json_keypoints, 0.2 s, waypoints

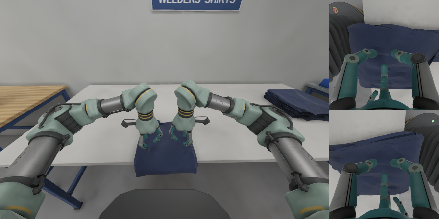R 454 -81 80, 0 0 -100, -83 56 0, 37, tips 0 -27 147, 23 13 147, -23 13 147. L 446 73 74, 1 0 -100, 82 58 1, 38, tips 0 27 146, 23 -14 146, -23 -13 146. Base. Head 0 36. Camera 114 0 496, 81 0 -59, 0 -100 0
{"right": {"points": [453.6, -80.7, 200.4, 477.4, -96.7, 80.4, 430.3, -64.5, 80.3], "thumb": [0.0, -27.2, 146.8], "index": [22.6, 13.1, 146.7], "middle": [-22.8, 13.0, 146.7]}, "left": {"points": [445.3, 73.0, 193.9, 469.5, 90.1, 74.1, 422.3, 56.7, 73.7], "thumb": [0.0, 27.2, 146.1], "index": [22.8, -13.6, 146.0], "middle": [-23.4, -13.2, 146.4]}, "base": [0.0, 0.0, 0.000], "head": [0.001, 0.622]}

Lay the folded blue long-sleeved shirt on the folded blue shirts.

{"right": {"points": [453.8, -80.9, 206.7, 478.5, -97.6, 86.8, 429.4, -63.9, 86.7], "thumb": [0.0, -28.1, 147.0], "index": [23.7, 13.6, 146.9], "middle": [-24.1, 13.9, 147.0]}, "left": {"points": [445.7, 72.4, 200.1, 470.3, 90.0, 80.3, 422.0, 55.8, 80.0], "thumb": [0.0, 27.7, 146.0], "index": [23.8, -14.4, 146.0], "middle": [-24.3, -13.6, 146.4]}, "base": [-0.1, 0.0, 0.000], "head": [0.002, 0.622]}
